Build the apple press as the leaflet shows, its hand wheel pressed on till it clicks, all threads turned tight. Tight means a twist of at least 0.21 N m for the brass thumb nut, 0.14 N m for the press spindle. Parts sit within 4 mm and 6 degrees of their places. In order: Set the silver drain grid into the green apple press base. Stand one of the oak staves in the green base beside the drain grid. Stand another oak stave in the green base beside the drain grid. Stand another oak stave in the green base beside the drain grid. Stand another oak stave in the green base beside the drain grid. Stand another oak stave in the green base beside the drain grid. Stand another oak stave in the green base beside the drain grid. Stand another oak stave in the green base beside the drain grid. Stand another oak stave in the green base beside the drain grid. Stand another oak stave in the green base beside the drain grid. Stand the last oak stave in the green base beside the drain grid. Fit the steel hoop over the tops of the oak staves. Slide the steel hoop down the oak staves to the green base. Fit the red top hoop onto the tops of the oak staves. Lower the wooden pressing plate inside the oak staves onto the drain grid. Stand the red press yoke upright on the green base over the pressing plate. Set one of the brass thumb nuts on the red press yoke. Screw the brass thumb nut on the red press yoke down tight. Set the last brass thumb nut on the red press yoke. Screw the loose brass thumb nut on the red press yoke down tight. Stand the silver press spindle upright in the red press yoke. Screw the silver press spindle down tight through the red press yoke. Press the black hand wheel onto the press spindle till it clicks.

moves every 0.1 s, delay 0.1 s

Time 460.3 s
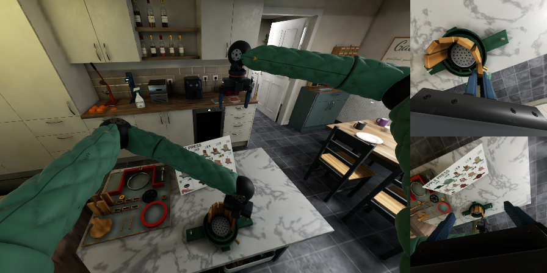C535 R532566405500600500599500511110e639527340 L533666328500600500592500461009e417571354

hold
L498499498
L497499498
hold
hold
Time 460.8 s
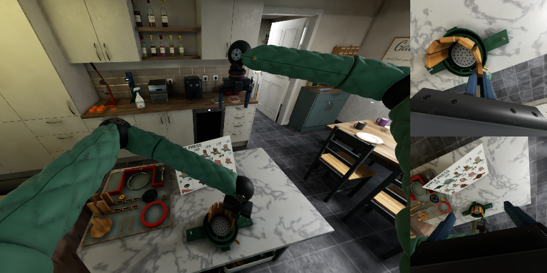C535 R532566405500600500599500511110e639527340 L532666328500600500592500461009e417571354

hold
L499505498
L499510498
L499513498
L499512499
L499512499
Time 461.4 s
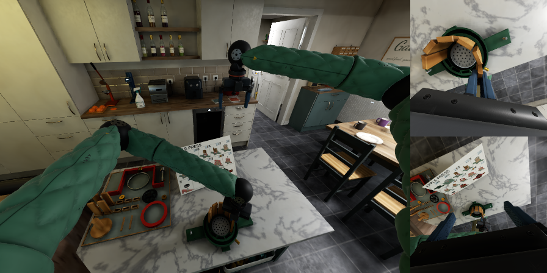C535 R532566405500600500599500511110e639527340 L532670328500600500592500461009e417573353

L499510499
L499506499
hold
hold
L499499499500500501517
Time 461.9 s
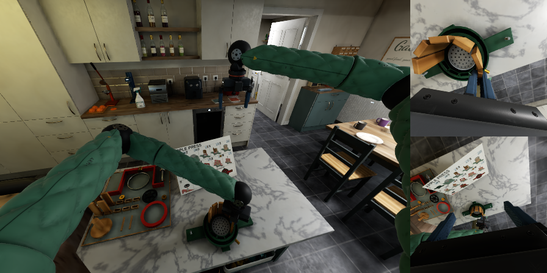C535 R532566405500600500599500511110e639527340 L532674328500600500592500461009e417576353

hold
hold
hold
hold
hold
hold
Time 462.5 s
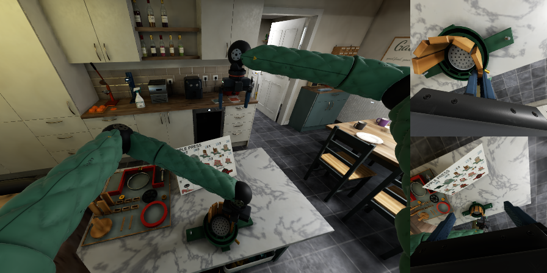C535 R532566405500600500599500511110e639527340 L532674328500600500592500461009e417576353

hold
L499496498
L499484498
L495471499501498500500e492482501
L480467502501492500500e476479498
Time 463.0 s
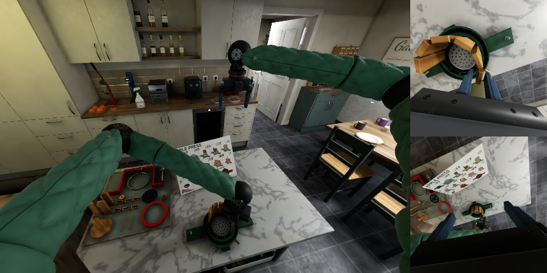C535 R532566405500600500599500511110e639527340 L532672328499600500592500461026e417575353

L464473504500487500500e458485493
L450485506500483500500e446492488
L446495506500481499500e444497484
L445501507500480500500
L446502507500480500500
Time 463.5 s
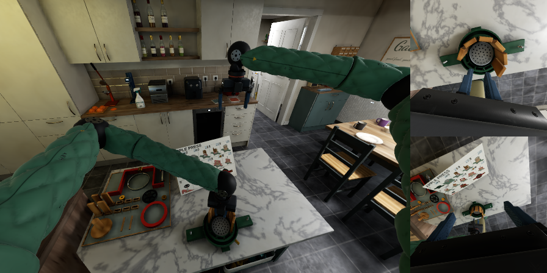C535 R532567405500600500599500511110e639527340 L514663330500600501599500483026e396568349

L447502507500480500500
L446502506500479500500e444501472
L446502506500480500500e446499470
L446501507500480500500e449498468
L444502507500480501500e449500465
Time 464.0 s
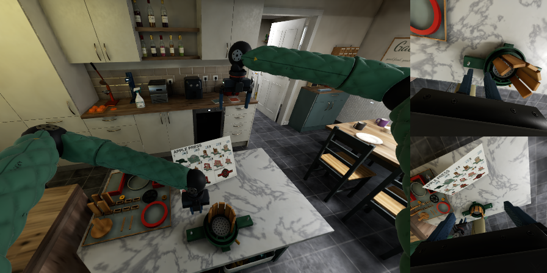C535 R533567405500600500599500511110e640528340 L487664334500600501598499519026e368568335

L444501507500480501500e451499463
L446502506500480500500e455499462
L446502507500480500500e457500460
L447501507500480500500e460497460
L446501507500480500500
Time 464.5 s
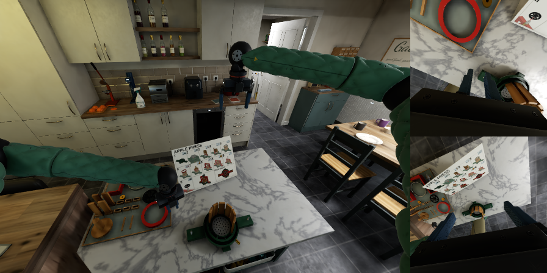C534 R533567405500600500599500511110e641528340 L460665338500600500585500552026e344567315

L447501507500481500500
L446501507500480501500e468497459
L446502507500480501500e473498461
L446502507500480500500e477498462
L447502507500480500500e478499462
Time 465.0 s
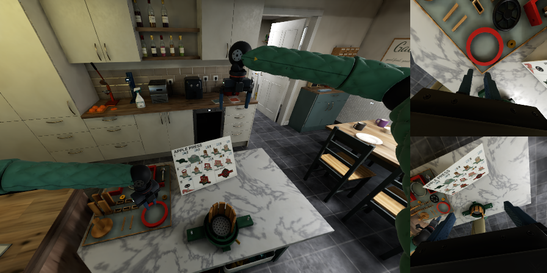C534 R533567405500600500599500511110e641528340 L432667342500600500561500579026e326566292

L447501507500480500500e480498463
L448501507500481501500e484498468
L447501507500480501500e486499469
L448501508500480501500e488499472
L447501508501480500500e490498473
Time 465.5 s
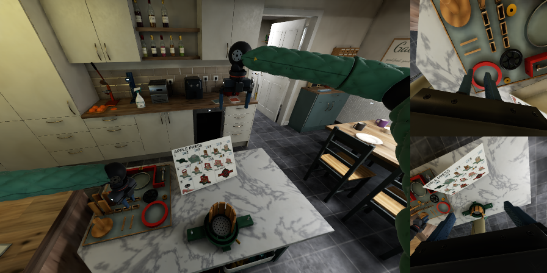C534 R533567405500600500599500511110e641528340 L405668346500600500530500595026e315564271

L447502507501480500500
L448501507500480500500
L448501507500480501500
L449501507500481501500
L460502505500485500500
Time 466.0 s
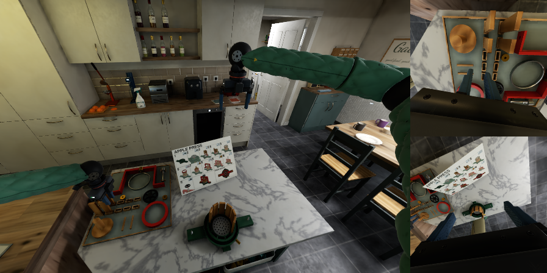C534 R533567406500600500599500511110e641528341 L377670351500600500494500600026e310564255

L471504503500489500500e500500500
L486502502500494501500
hold
L501498499
hold
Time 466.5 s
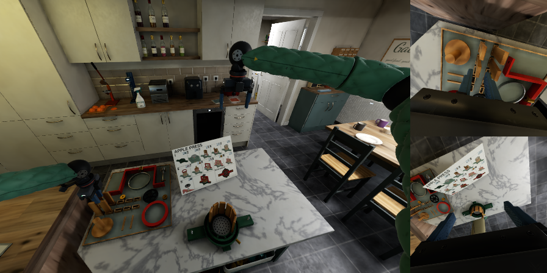C534 R533566406500600500599500511110e642528340 L364671353500600500477500597026e309563250

hold
hold
L502498499
L503498499
hold
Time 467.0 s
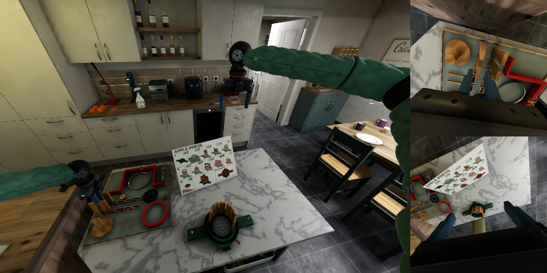C534 R533567406500600500599500511110e641528340 L364671352500600500477500597026e309563250

hold
hold
L502507499
L502516499
L501521499
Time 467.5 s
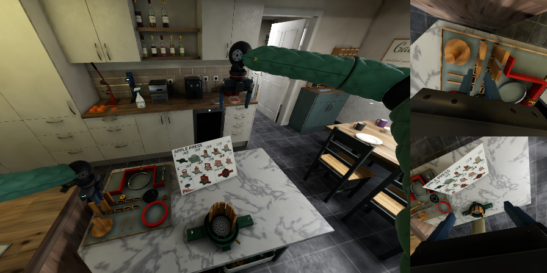C534 R533567406500600500599500511110e641528341 L364673353500600500477500597026e309564251

L501519499
L502511499501501500500
hold
L501498499
hold
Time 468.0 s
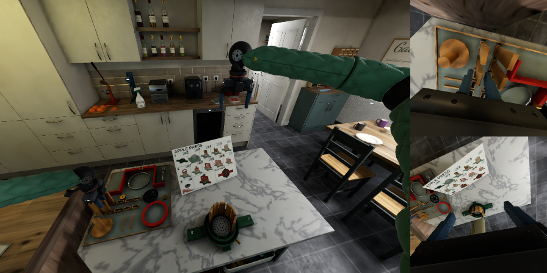C534 R533567405500600500599500511110e642528340 L365680352500600500478500598026e310566253

L501498499500500500474
hold
hold
hold
L501496499
L502483499
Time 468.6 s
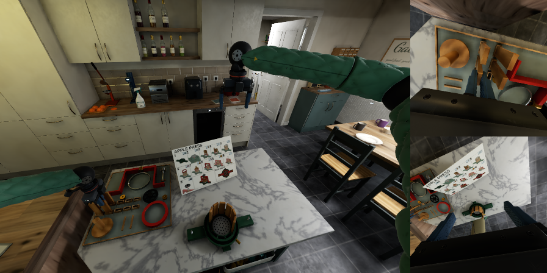C534 R533567406500600500599500511110e641528340 L364680353500600500478500598009e310566253

L505470498500502500500e500493501
L518466495500508500500e501491505
L532473493500515500500e503494513
L540484491500519500500e505497520
L542492492500520500500e507501525
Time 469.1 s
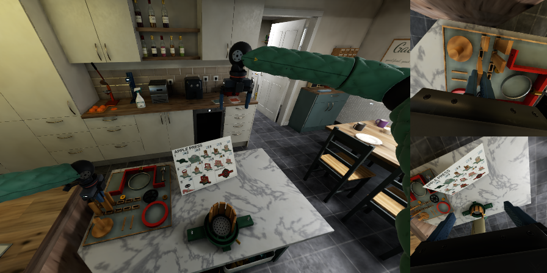C534 R533567405500600500599500511110e642528340 L371669351500600501489499599009e309563252

L542497492500520500500
L542497491500520500500
L543497490500521500500
L542496490500521500500
L543496490500521500500e512499534
